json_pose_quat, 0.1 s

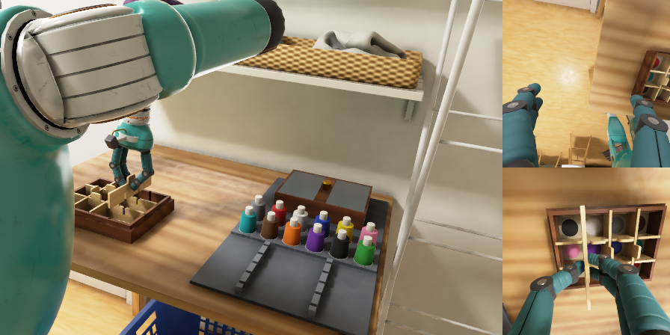R 426 -32 93, -3 9 -100, 9 99 8, 0, tips 0 -9 145, 12 7 146, -12 7 146. L 441 327 209, 0 0 -100, 0 -100 0, 126, tips 0 75 145, 12 -74 147, -12 -74 147. Base. Camera -318 -494 498, 90 22 -38, 27 -96 8
{"right": {"position": [0.426, -0.032, 0.093], "rotation": [0.016, -0.044, -0.998, -0.042], "gripper": 0.000, "thumb": [0.000, -0.009, 0.145], "index": [0.012, 0.007, 0.146], "middle": [-0.012, 0.007, 0.146]}, "left": {"position": [0.441, 0.327, 0.209], "rotation": [0.002, -1.000, -0.001, -0.001], "gripper": 0.126, "thumb": [0.000, 0.075, 0.145], "index": [0.012, -0.074, 0.147], "middle": [-0.012, -0.074, 0.147]}, "base": [0.000, 0.000, 0.000]}

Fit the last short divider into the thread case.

{"right": {"position": [0.425, -0.033, 0.081], "thumb": [0.000, 0.014, 0.132], "index": [0.012, -0.012, 0.136], "middle": [-0.012, -0.011, 0.137]}, "left": {"position": [0.441, 0.327, 0.210]}}
